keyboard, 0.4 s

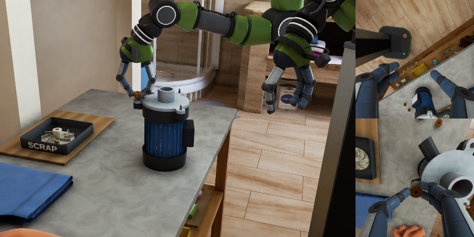R -100 370 1079, 1 100 0, 100 -1 -4, 16, tips 0 -16 145, 12 16 147, -12 18 147. L 247 304 839, 0 100 0, -85 0 -53, 63, tips 0 41 145, 12 -39 146, -12 -40 146. Base. Camera 588, 1 38 92, 100 -4 0

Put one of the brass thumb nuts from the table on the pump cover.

R> d1 w2 e34 x15
